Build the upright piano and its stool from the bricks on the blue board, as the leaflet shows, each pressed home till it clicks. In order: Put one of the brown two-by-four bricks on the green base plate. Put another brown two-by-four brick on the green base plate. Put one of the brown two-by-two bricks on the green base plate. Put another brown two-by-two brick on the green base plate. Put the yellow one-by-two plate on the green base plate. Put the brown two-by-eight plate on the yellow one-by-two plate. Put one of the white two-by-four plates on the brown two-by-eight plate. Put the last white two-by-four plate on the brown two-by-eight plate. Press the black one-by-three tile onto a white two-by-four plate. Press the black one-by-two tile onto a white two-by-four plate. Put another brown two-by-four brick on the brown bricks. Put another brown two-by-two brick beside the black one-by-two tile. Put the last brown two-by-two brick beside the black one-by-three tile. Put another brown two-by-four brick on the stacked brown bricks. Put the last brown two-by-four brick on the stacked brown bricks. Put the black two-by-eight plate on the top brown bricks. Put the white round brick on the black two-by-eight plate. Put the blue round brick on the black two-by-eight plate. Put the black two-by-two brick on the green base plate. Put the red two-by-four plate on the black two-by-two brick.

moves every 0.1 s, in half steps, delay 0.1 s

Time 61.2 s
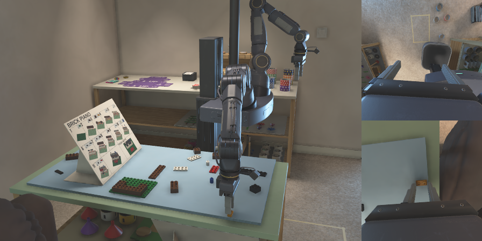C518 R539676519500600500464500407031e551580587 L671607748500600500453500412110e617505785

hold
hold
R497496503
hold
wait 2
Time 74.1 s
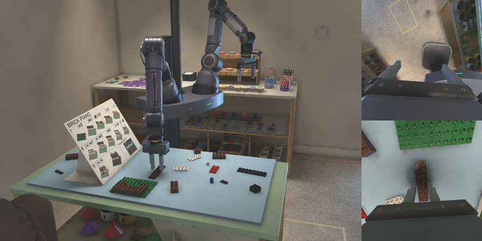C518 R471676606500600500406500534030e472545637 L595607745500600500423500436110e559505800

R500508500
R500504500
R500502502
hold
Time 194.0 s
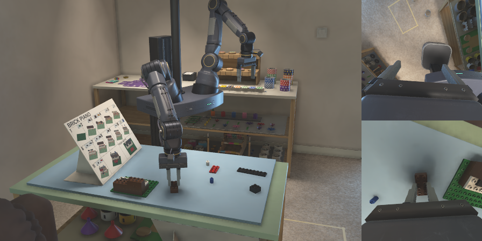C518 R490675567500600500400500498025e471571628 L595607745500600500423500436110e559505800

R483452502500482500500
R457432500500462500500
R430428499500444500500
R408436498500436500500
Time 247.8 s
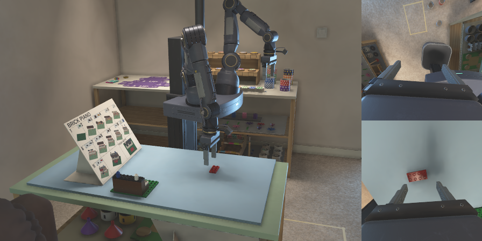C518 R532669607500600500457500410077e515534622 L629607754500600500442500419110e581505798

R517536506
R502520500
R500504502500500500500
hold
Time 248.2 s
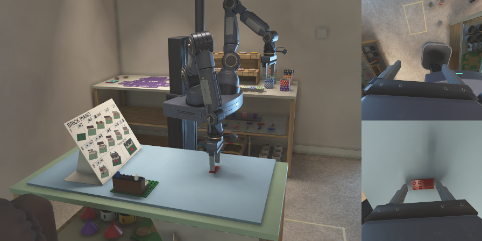C518 R536676608500600500464501407077e523541618 L629607754500600500442500419110e581505798

R500498502
hold
hold
hold
hold
R498500501
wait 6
R496504501
R494510499
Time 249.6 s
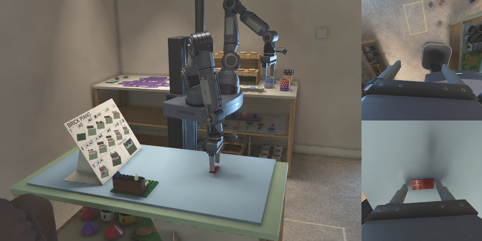C518 R536676608500600500464501407077e523541618 L629607754500600500442500419110e581505798

R496514499
R498514500
R500510500
R500506502
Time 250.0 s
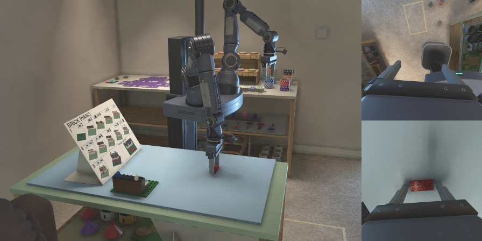C518 R535679608500600501464501407077e523543617 L629607754500600500442500419110e581505798

hold
hold
R500498502498502500475
hold
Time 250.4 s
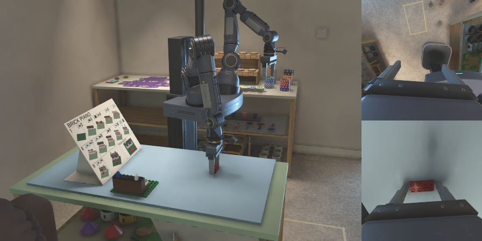C518 R535680608500600500464500407077e524544616 L629607754500600500442500419110e581505798

R500498502500500500500
hold
hold
hold
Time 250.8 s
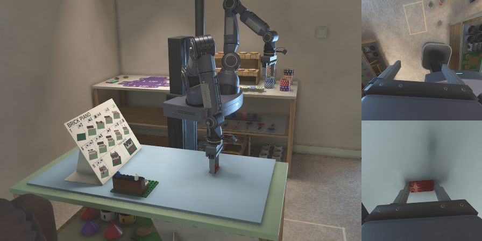C518 R535680608500600500463500407063e524544616 L629607754500600500442500419110e581505798

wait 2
R492476500500506500500
R481454495500516500500
R448444485500534500500
R416444475500550500500
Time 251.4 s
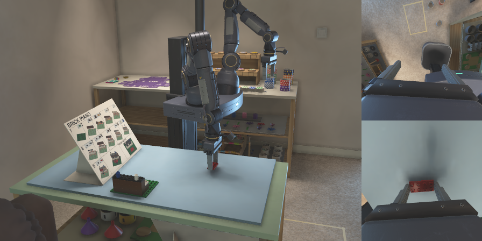C518 R532674607500600500456500410063e521540618 L629607754500600500442500419110e581505798

R394456470500558500500
R387470466500560500500
R385482463500558500500
R379486464500560500500
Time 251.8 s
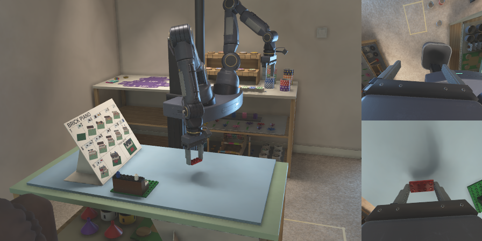C518 R513666601500600500426500433063e502533625 L629607754500600500442500419110e581505798

R381488464500560500500
R383488465498560500500
R381488464500560502500
R381490464500560502500
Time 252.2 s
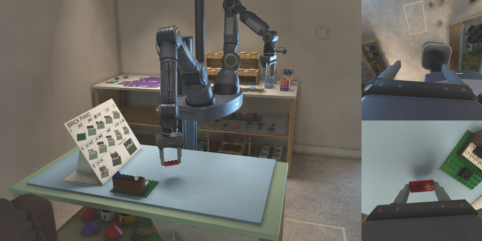C518 R484663592501600500402501478063e489535628 L629607754500600500442500419110e581505798

R385496465500558500500e454532501
R391504467498554500500
R404520472498550500500
R429532478500540502500
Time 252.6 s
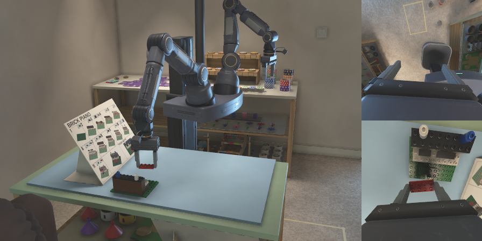C518 R459663584501600500402501520063e480542629 L629607754500600500442500419110e581505798

R462536488500522502500
R486532497
R498518501
R501504502500500500500
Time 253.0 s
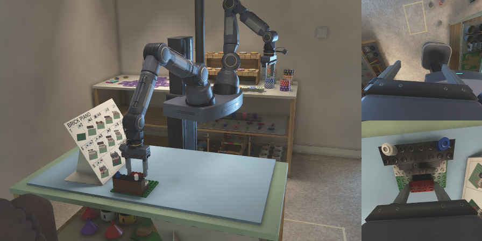C518 R452671581500600500406500534063e476551625 L629607754500600500442500419110e581505798

R501498502
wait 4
R502496500
hold
hold
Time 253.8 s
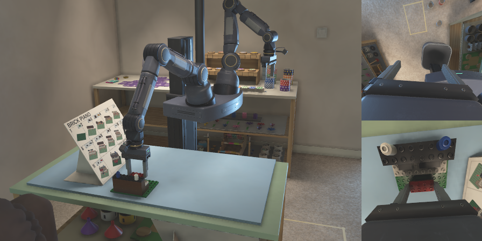C518 R452671581500600500406500534063e476551625 L629607754500600500442500419110e581505798

R501498502
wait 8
R500502502
R500508500
R502508500
R501506502
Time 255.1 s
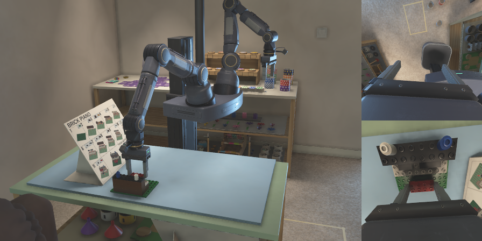C518 R452672581500600500406500534063e476552625 L629607754500600500442500419110e581505798

hold
hold
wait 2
R500506502
R500512502
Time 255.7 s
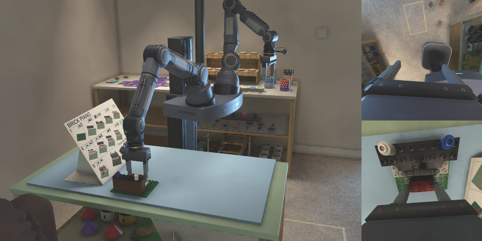C518 R452673581500600500406500534063e476553625 L629607754500600500442500419110e581505798

R500516502
R500516502
R500514502
hold
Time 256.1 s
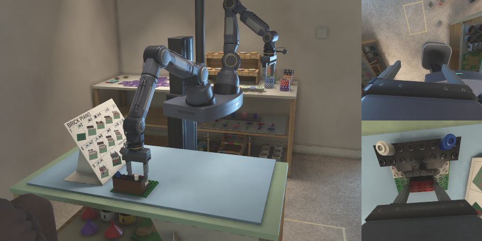C518 R452673581500600499406500534063e475554624 L629607754500600500442500419110e581505798

hold
R501506502500500500510
R501498502500500500507
R501496502
hold
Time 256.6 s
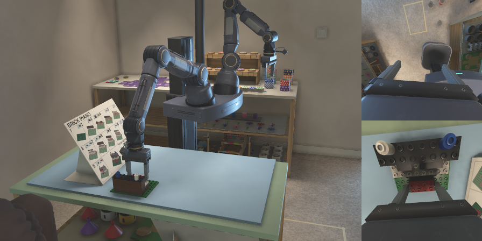C518 R452673581500600500406500534073e475553624 L629607754500600500442500419110e581505798

hold
hold
hold
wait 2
R501476504
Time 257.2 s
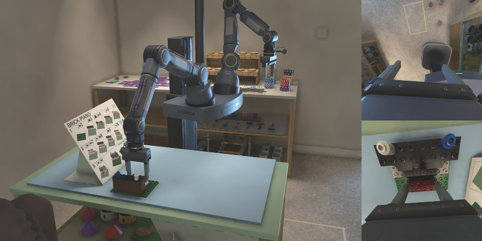C518 R452673581500600499406500534070e476553624 L629607754500600500442500419110e581505798

R504450509
R515422524
R525408541500500500510
R532402555
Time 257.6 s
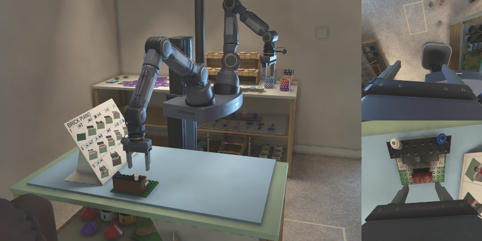C518 R455661585500600499406500534070e478545628 L629607754500600500442500419110e581505798

R537412561
R534424556
R528440546
R520456536
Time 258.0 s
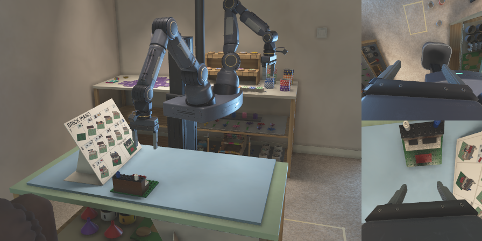C518 R461645595500600499406500534080e485526640 L629607754500600500442500419110e581505798

R515470524
R507486512
hold
hold
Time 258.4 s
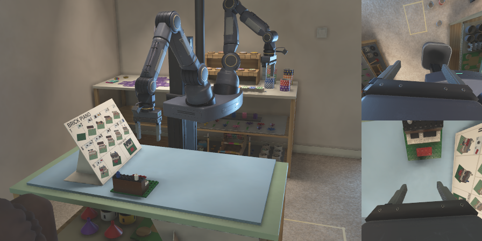C518 R464638601500600499406500534080e489520645 L629607754500600500442500419110e581505798

hold
R500498502
hold
hold
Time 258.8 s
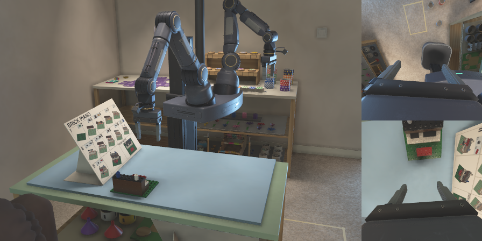C518 R464638601500600499406500534080e488520645 L629607754500600500442500419110e581505798

hold
hold
hold
hold
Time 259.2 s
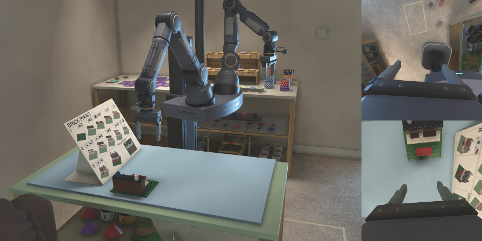C518 R464638601500600499406500534080e488520645 L629607754500600500442500419110e581505798

done
